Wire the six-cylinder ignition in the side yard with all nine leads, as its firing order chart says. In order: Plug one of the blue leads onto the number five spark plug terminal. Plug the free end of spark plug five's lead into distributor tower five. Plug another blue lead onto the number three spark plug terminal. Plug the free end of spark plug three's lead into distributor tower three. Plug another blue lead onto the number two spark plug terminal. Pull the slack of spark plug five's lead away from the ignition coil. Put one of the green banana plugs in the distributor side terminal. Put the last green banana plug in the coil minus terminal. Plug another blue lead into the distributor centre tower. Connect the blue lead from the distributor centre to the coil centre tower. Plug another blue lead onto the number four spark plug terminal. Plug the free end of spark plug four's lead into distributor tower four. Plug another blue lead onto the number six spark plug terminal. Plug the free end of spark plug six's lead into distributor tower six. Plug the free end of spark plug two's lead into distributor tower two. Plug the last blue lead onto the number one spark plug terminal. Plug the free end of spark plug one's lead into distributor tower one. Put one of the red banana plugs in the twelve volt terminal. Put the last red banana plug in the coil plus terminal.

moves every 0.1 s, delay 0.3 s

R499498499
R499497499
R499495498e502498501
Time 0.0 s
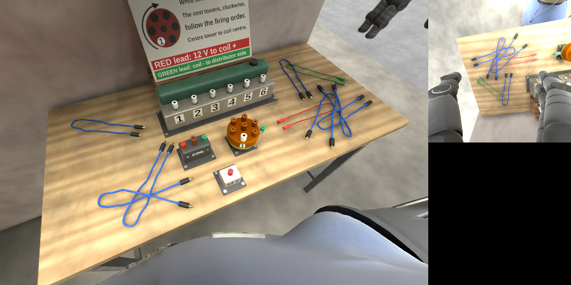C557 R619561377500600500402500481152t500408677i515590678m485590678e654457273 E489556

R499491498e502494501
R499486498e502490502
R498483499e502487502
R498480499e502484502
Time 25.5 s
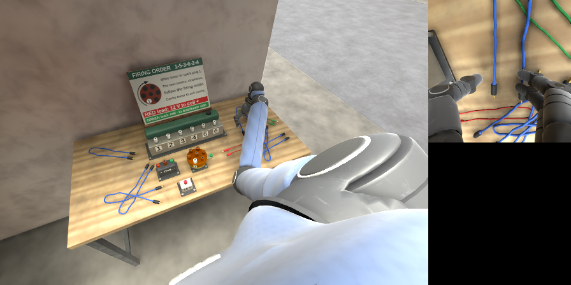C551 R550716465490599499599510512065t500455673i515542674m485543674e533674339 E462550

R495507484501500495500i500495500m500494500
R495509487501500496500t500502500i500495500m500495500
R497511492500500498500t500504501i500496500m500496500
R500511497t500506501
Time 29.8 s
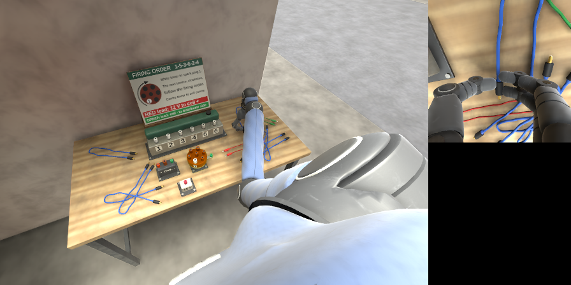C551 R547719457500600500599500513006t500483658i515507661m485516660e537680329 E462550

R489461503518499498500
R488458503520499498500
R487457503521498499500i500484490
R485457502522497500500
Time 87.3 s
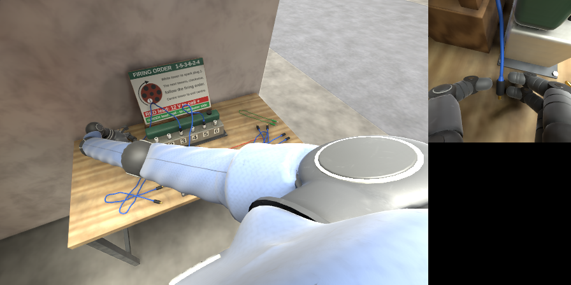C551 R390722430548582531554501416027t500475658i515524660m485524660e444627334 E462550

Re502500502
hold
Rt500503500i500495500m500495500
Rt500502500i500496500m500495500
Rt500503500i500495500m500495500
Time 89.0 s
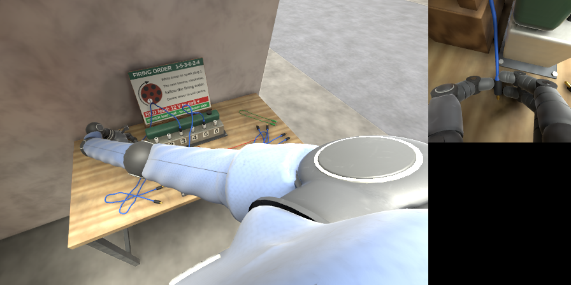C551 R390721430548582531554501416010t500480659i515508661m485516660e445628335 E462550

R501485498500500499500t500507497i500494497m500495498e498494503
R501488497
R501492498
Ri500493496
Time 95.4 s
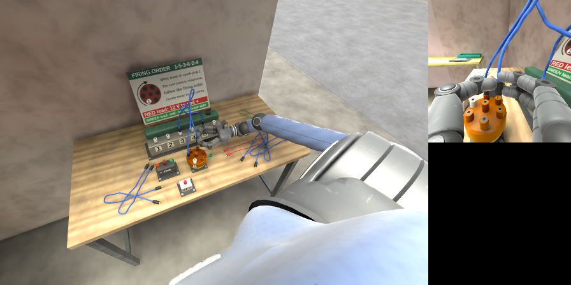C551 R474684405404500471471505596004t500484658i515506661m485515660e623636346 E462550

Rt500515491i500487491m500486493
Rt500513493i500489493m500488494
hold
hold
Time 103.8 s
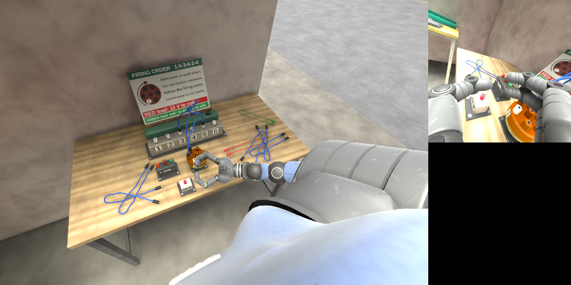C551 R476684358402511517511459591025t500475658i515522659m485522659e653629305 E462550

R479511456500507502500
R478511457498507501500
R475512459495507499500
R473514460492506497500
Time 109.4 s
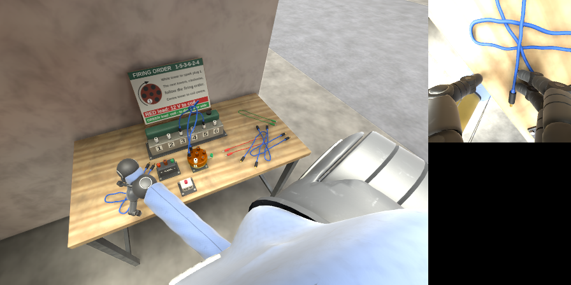C551 R418720338497599490526511596070t500453675i515546677m485546677e519693269 E462550

R503486496505501507500
R501489498504501505500
hold
R499499499
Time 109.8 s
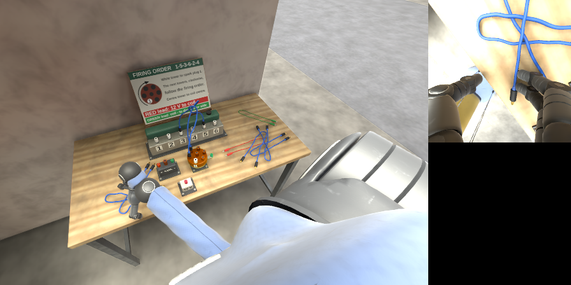C551 R420717335492599494526508596070t500453675i515546677m485546677e524693265 E462550

hold
R500499499t500503495i500496494m500496494
R504499501501500499500t500508490i500488483m500488483
R509500504502499499500t500512484i500489484m500488484
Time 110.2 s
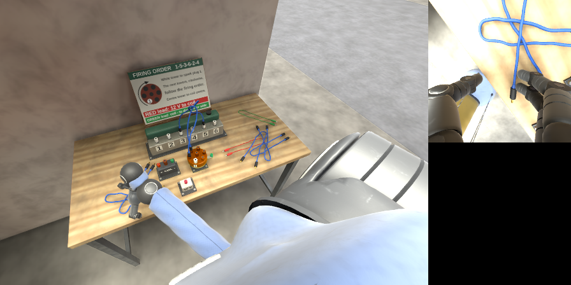C551 R420717336490599495526508596070t500453675i515545677m485546677e525693265 E462550

R514501508503499498500t500511488i500490489m500490489
R516502509504499497500i500490497m500490497
R516505510504498497500t500503498i500494499m500494499
R515508509503499496500t500502500i500495500m500495500
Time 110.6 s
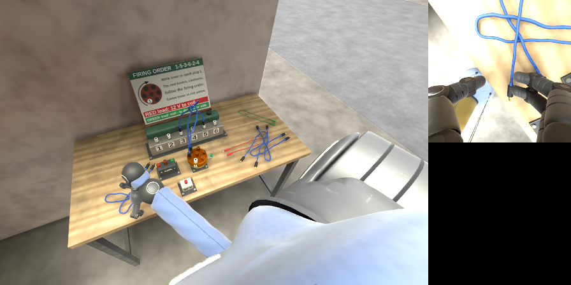C550 R423717338492600497525505597045t500465661i515533661m485533661e529694268 E462550

R509511505501500496500t500504500i500496500m500496500
R502512501t500506500
R499511498499500499500t500504499i500499499m500499499
R499509498499500499500t500508497i500496498m500495498
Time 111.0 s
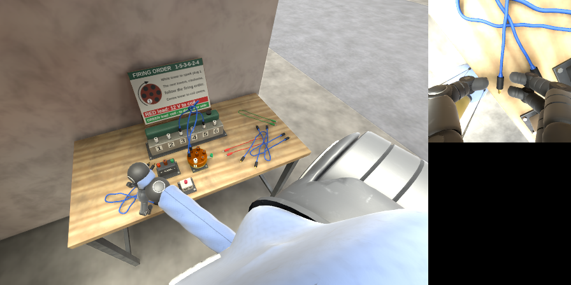C551 R429721342498600501524499597034t500469659i515526660m485526660e535694273 E462550

R500506499t500500499i500499499m500498499
R500504499500500499500t500504498i500495498m500495498
R500503499t500499502i500501501m500502501
R500501499m500502501
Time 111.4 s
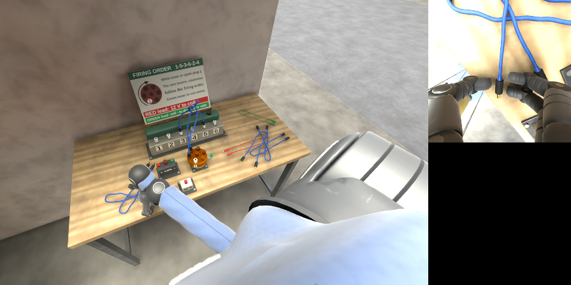C550 R429726342499600500524500597024t500476657i515522659m485522659e535694273 E462550

R500500498
Rt500499501
Ri500502501m500502501
hold
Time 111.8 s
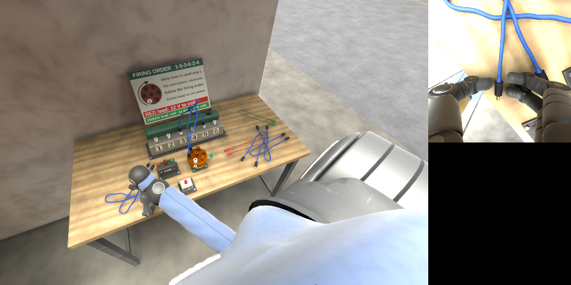C551 R429726342500600500524500597024t500476658i515522659m485522659e535694273 E462550

Rt500504500i500497501m500497501
R501501498t500505501i500496501m500496501
hold
R501502497t500504500i500496500m500496500
Ri500495500m500495500
Rt500503500
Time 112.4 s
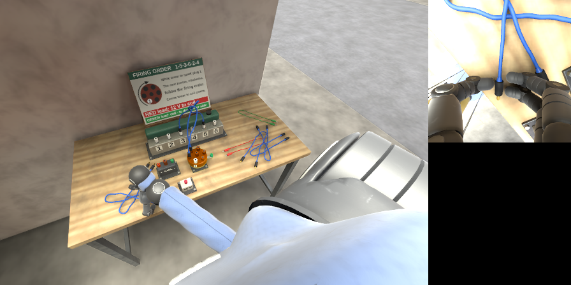C550 R429726342500600500524500597017t500480659i515519660m485519660e535694273 E462550

Ri500496501m500496501
Rt500498501i500496501m500501501
R500503499t500497500i500496500
Ri500495500m500502500
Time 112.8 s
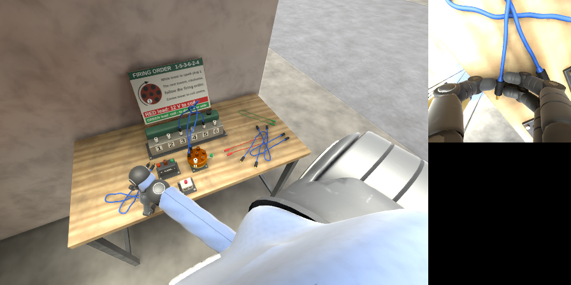C550 R429726342500600500524500597011t500482658i515515660m485516660e535694273 E462550

hold
Ri500496501
Ri500496501
Ri500496501
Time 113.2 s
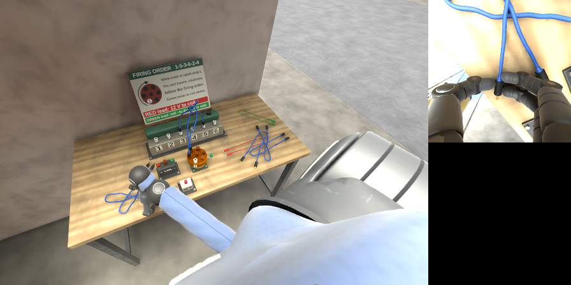C550 R429727342500600500524500597011t500480658i515511659m485516659e535694273 E462550

R501501497i500496501
R501497497500499500500t500503500i500499500m500499500
R500493498t500507498i500497498m500496499
R500488498501500501500t500511495i500494496m500493497
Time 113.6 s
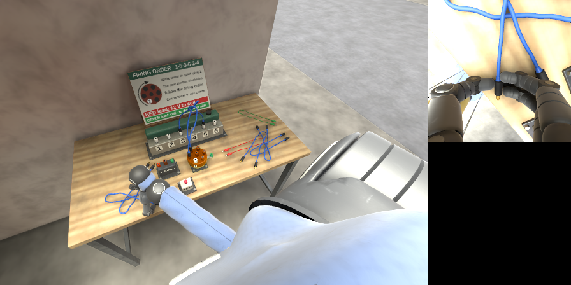C550 R429726342499600500524500597012t500479658i515508660m485518660e535694273 E462550

R500485499501500502500t500507497i500496497m500496498
R500487499501500502500t500506497i500495497m500495498
R500489499t500506497i500494497
R500493499
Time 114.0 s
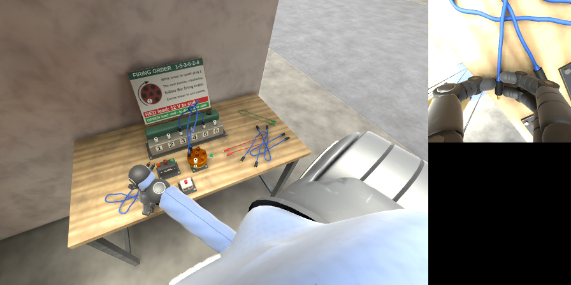C551 R430722342497600501523500597008t500482658i515510660m485516659e536694272 E462550

hold
hold
hold
hold
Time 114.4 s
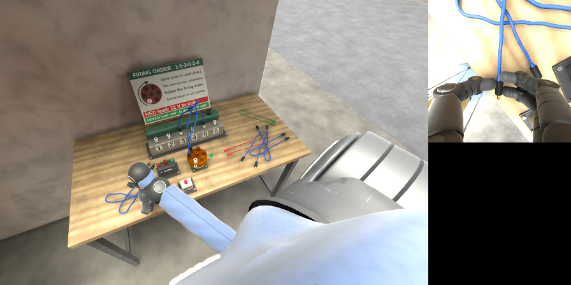C551 R430720342497600502523499597008t500482658i515510660m485516659e535694273 E462550

R500498498
hold
R500499498
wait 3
R494488502502500501500
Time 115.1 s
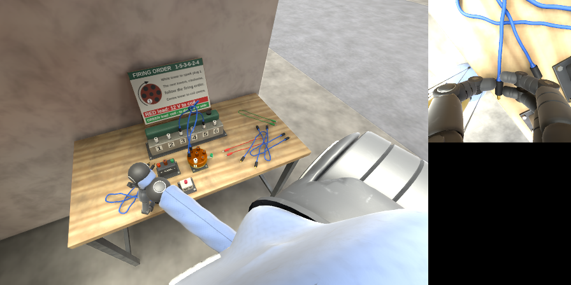C551 R430719341497600502523499597008t500482658i515510660m485516659e535694273 E462550

R488476506504500502500
R482466509505499503500
R478460511506499504500e481497520
R476457512506500504500
R475455512506500505500
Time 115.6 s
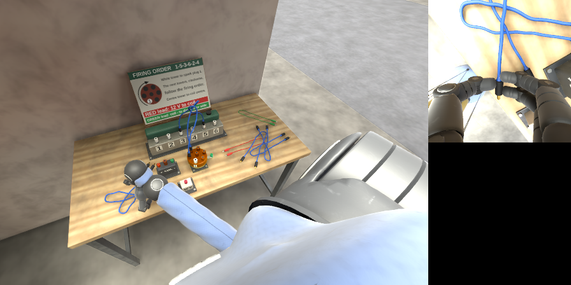C550 R425710344494600507523495597008t500482658i515510660m485516659e533694279 E462550

R475454512506500505500
R476455512507500505500
R476454512507500506500
R476454512506500506500
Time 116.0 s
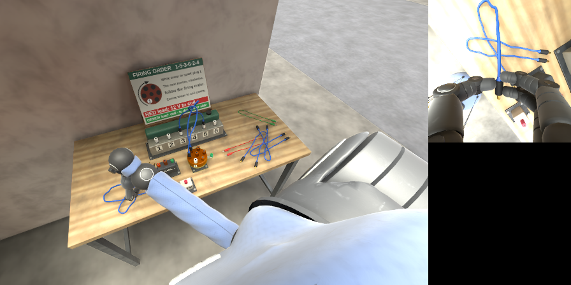C551 R414691350487598516523488596008t500482658i515510660m485516659e523691290 E462550

R475455511506500506500
R476455512507500506500t500508497i500493497m500494498
R476455512507500507500t500509496i500492496m500493497
R476455512507500508500t500510495i500491495m500492497e478488520
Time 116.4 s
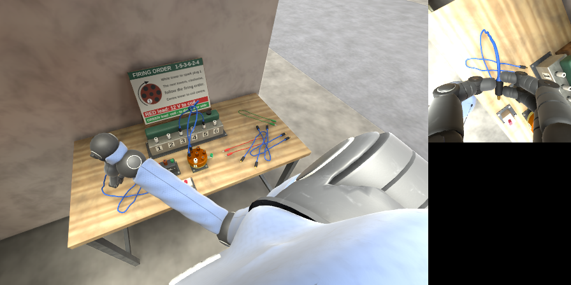C551 R403671356479594525525480595008t500482658i515509660m485516659e514687302 E462550

R477454512507500509500e480488520
R477454512507501510500e482487522
R477455512507501510500e484487521
R477454512507501511500e485486521
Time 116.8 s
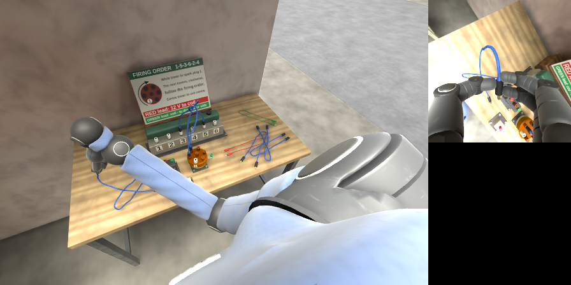C551 R392651363469588535528473592007t500483658i515509661m485516660e504681313 E462550

R477454511507501513500e489487520
R478455511508501515500e494489519
R479455511508501518500e499492517
R480456510507501521500e506495516
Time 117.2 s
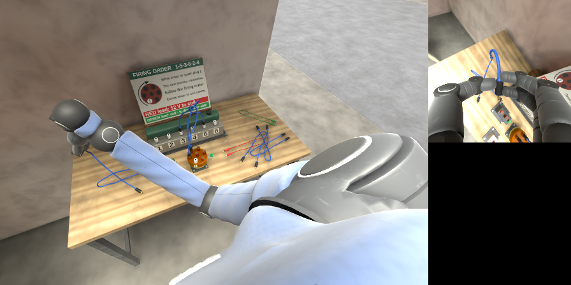C551 R382631369456578545534469589007t500483658i515509661m485516660e498675323 E462550

R483461509506501526500e520502509
R488466508505500532500e535511501
R497477502503498534500e542523481
R504487497501497533500e542531459
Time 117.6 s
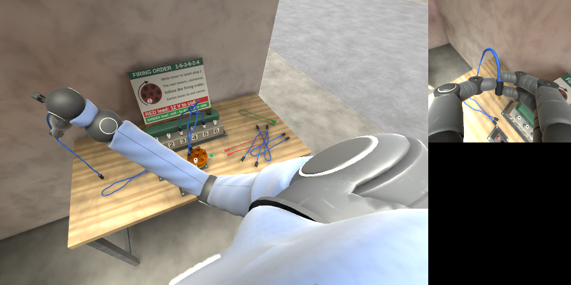C551 R372610375433552553547474584007t500483658i515509661m485516660e500672331 E462550

R507491492499494526500e536525463
R509491487498491518500e532512487
R509492485498489513500e528506500
R509492484498488511500e525502505
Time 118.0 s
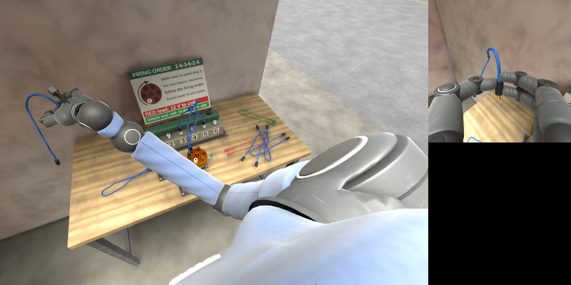C551 R373602374415520548548495588007t500483658i515509661m485516660e515681320 E462550

R510490480498487505500e523492527
R511488476499485499500
R512487475499483496500
R513486473499480494500
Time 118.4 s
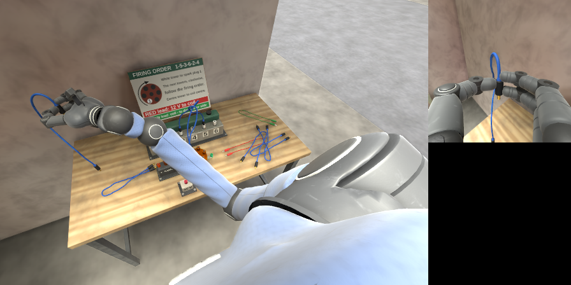C551 R376599367407511534534502594007t500483658i515509661m485516660e525681324 E462550

R514485469500476491500
R514487470501476491500
R511490476501480492500
R507493483500486495500
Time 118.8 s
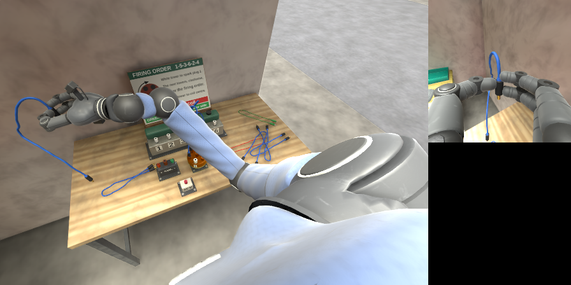C551 R382592353402520503503501600007t500483658i515509661m485516660e531665352 E462550

hold
hold
hold
R500499498500499499500
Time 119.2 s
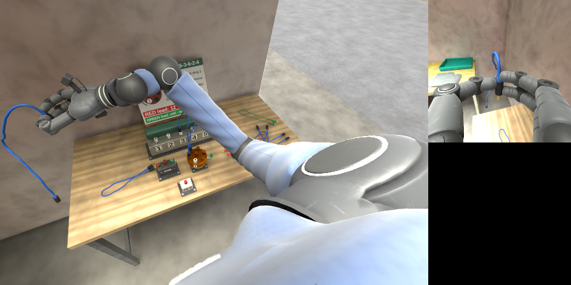C551 R385590347404525488487501599007t500483658i515509661m485516660e532654364 E462550

hold
hold
hold
hold
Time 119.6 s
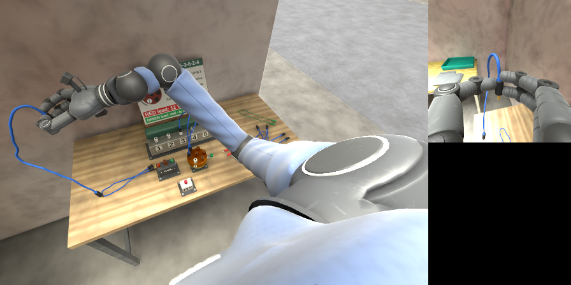C551 R385590347404526486486501599007t500483658i515509661m485516660e532653365 E462550

hold
hold
hold
hold
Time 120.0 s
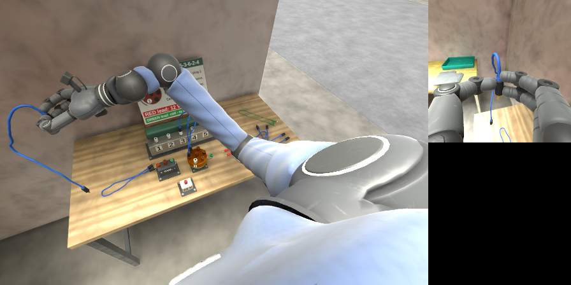C551 R385590347404526486486501599007t500483658i515509661m485516660e531653365 E462550

hold
hold
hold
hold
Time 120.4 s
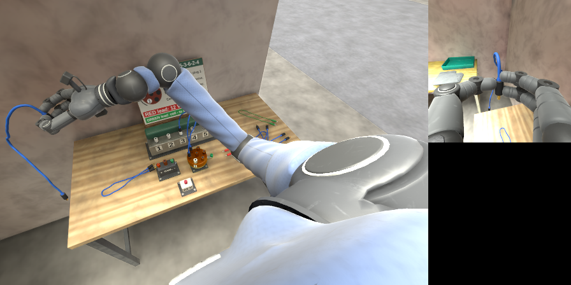C551 R385590347404526486486501599007t500483658i515509661m485516660e531653365 E462550

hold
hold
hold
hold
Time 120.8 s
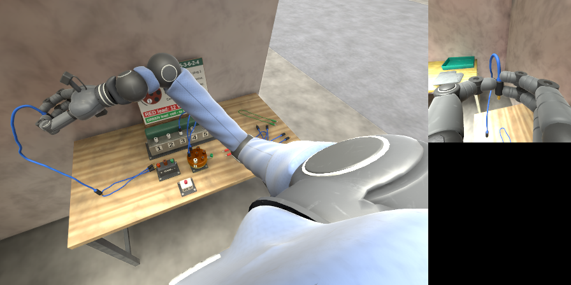C551 R385590347404526486486501599007t500483658i515509661m485516660e531653365 E462550

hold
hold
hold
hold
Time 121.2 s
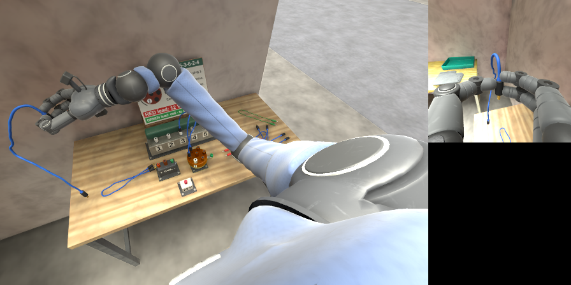C551 R385590347404526486486501599007t500483658i515509661m485516660e531653365 E462550

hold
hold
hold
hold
